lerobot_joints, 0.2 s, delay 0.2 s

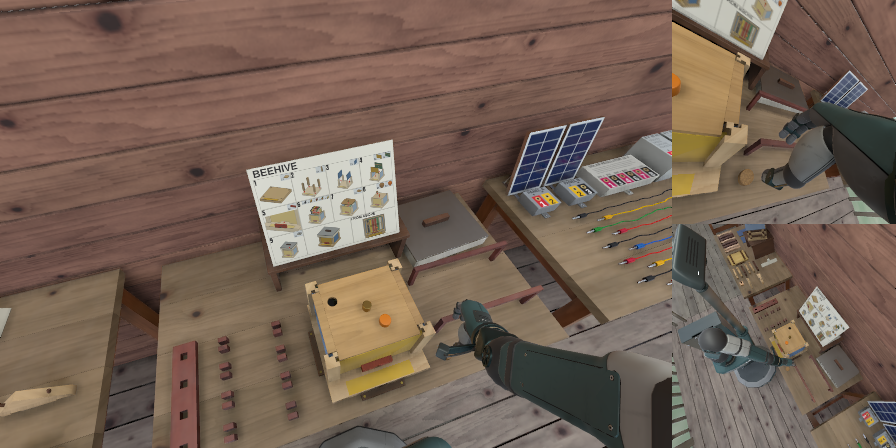R joints -53 18 140 -16 0, 300 345 199, 0 0 -100, 60 80 0, 54, tips 15 12 124, 21 81 125, 4 81 125. Torso joints 689. Base. Head 70 53. Camera -34 242 873, 21 57 -79, 94 -35 0
{"j1.pos": -53.1, "j2.pos": 18.3, "j3.pos": 140.3, "j4.pos": -15.7, "j5.pos": 0.4, "grip.pos": 57, "thumb_x.pos": 15.0, "thumb_y.pos": 12.0, "thumb_z.pos": 124.3, "index_x.pos": 21.0, "index_y.pos": 81.3, "index_z.pos": 125.5, "middle_x.pos": 4.3, "middle_y.pos": 81.5, "middle_z.pos": 125.0, "t1.pos": 689.2, "forward.pos": 0.0, "left.pos": 0.0, "turn_left.pos": 0.0, "pan.pos": 69.7, "tilt.pos": 52.6}

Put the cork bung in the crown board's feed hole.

{"j1.pos": -49.7, "j2.pos": 35.8, "j3.pos": 137.3, "j4.pos": -30.2, "j5.pos": -0.6, "grip.pos": 57, "thumb_x.pos": 15.1, "thumb_y.pos": 12.1, "thumb_z.pos": 124.3, "index_x.pos": 21.0, "index_y.pos": 81.3, "index_z.pos": 125.5, "middle_x.pos": 4.3, "middle_y.pos": 81.7, "middle_z.pos": 125.1, "t1.pos": 689.2, "forward.pos": 0.0, "left.pos": 0.0, "turn_left.pos": 0.0, "pan.pos": 69.7, "tilt.pos": 52.6}
